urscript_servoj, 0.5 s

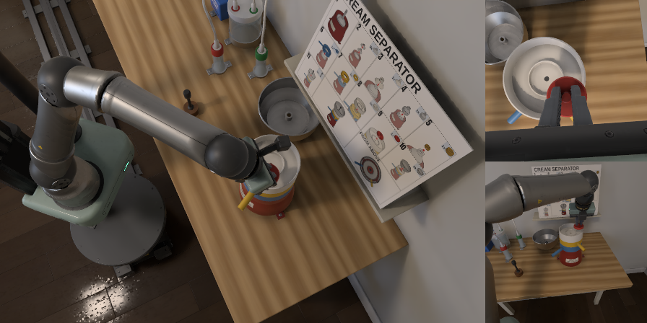R joints -49 25 -62 80 43 74 123, 607 118 1083, 31 28 -91, 68 -74 0, 13. Torso joints 377. Base. Camera 647 -172 1934, -11 33 -94, 95 31 -1
servoj([-0.8531, 0.4357, -1.0767, 1.3922, 0.7419, 1.2845, 2.1410])
rq_move(226)
set_torso([0.377])
set_base([0.000, 0.000, 0.0000])

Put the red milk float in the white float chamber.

servoj([-0.9168, 0.4485, -1.0376, 1.4204, 0.7425, 1.2304, 2.1504])
rq_move(255)
set_base([0.000, 0.000, -0.0002])
